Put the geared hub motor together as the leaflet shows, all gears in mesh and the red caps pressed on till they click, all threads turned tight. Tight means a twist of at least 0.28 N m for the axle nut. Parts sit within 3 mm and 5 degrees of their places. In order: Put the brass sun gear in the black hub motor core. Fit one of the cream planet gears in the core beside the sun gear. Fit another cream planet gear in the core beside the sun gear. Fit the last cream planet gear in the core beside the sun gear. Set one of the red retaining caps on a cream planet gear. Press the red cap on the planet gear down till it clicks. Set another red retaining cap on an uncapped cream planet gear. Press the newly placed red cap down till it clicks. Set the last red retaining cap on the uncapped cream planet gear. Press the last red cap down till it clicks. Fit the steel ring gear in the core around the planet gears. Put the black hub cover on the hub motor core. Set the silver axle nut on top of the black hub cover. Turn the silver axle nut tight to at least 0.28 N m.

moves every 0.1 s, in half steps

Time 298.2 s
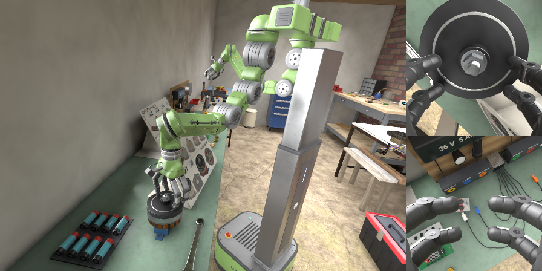C521 R508541651449578536557499582026t518479631i518521630m482521631r482478631e589542595 L481613394501600500426501568070t518542645i518457645m482457645r482543645e528557455

hold
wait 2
L504486499
L506468494500500503500r500500501
L506446494
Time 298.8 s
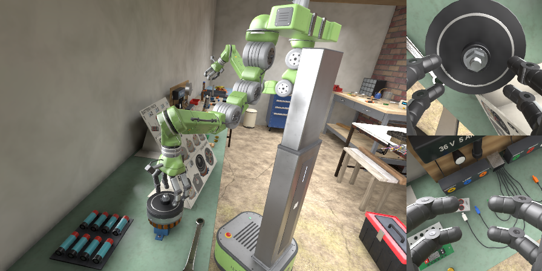C521 R508541650449578536557499582026t518479631i518521630m482521631r482478631e589542595 L482609393500600500426500568070t518543645i518457645m482457645r482543645e528556454

L504428499
L504416501
L503414500
L503424500
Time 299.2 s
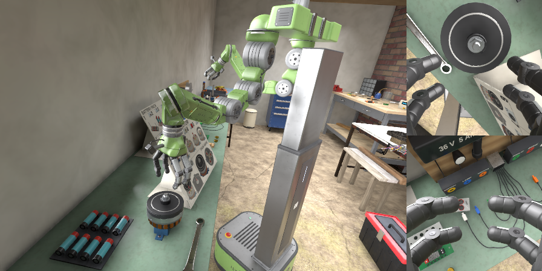C521 R508541651449578536557499582026t518479631i518521630m482521631r482478631e590542595 L482592393499600499426500568070t518543645i518457645m482457645r482543646e528550453

L503440500
L503460500
hold
hold
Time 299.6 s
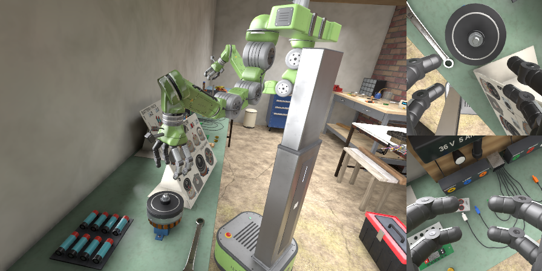C521 R508541650449578536557499582026t518479631i518521630m482521631r482478631e589542595 L482586393500600500426500568070t518543645i518457645m482457645r482543646e527545452

hold
hold
hold
hold
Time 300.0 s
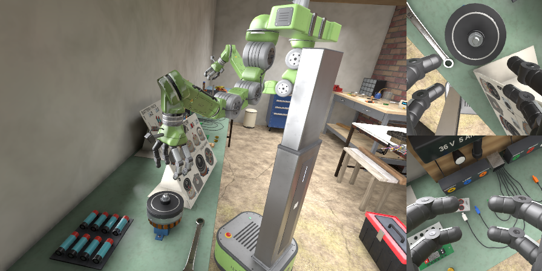C521 R508541651449578536557499582026t518479631i518521630m482521631r482478631e589542595 L482586393500600500426500568070t518543645i518457645m482457645r482543646e527545452

L503498500
hold
